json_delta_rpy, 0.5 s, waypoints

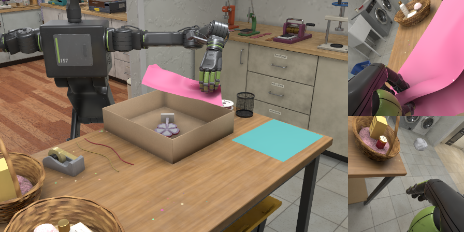R 397 -310 244, 0 0 -100, 100 0 0, 96, tips 15 -12 123, 21 106 124, 4 106 125, -13 107 122, -28 104 102. L 431 564 234, -1 -4 -100, -96 27 -1, 12, tips 17 -37 123, 21 -58 125, 4 -71 124, -12 -61 121, -28 -65 110. Camera 1760 454 699, -92 0 -40, 0 100 -1

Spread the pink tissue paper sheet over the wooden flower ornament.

{"right": {"position": {"x": -0.4, "y": 0.0, "z": 0.2}, "rotation": {"roll": 0.0, "pitch": -0.1, "yaw": 0.0}}, "left": {"position": {"x": -35.4, "y": -41.0, "z": -24.1}, "rotation": {"roll": -0.7, "pitch": 0.4, "yaw": -21.2}, "grip": 0.00, "thumb": {"thumb_x": -0.9, "thumb_y": -8.3, "thumb_z": -2.7}, "index": {"index_x": -0.4, "index_y": 6.5, "index_z": -2.2}, "middle": {"middle_x": 0.0, "middle_y": 0.1, "middle_z": 0.0}, "ring": {"ring_x": 0.0, "ring_y": -0.5, "ring_z": 0.1}, "little": {"little_x": 0.1, "little_y": 0.6, "little_z": -0.2}}}
